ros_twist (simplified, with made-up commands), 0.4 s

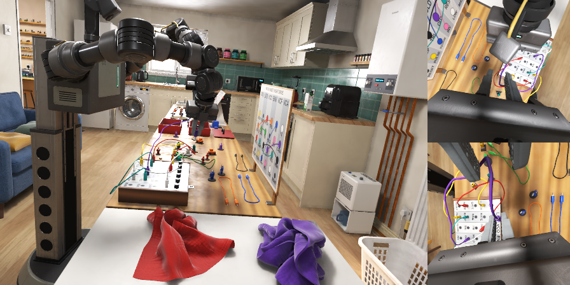R 561 -192 992, -19 36 -91, 94 34 -6, 12. L 561 -130 1081, 15 -40 -91, -94 -34 0, 26. Base. Camera 710 -1260 1215, -7 97 -23, 99 10 10

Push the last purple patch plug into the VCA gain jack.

right_twist: {linear: {x: -0.059, y: -0.150, z: -0.010}, angular: {x: 0.13, y: 0.03, z: 0.12}}
right_gripper: {position: 0.000}
left_twist: {linear: {x: 0.025, y: 0.110, z: -0.013}, angular: {x: 0.22, y: 0.13, z: 0.56}}
left_gripper: {position: 0.026}
cmd_vel: {linear: {x: 0.000, y: 0.000}, angular: {z: 0.000}}
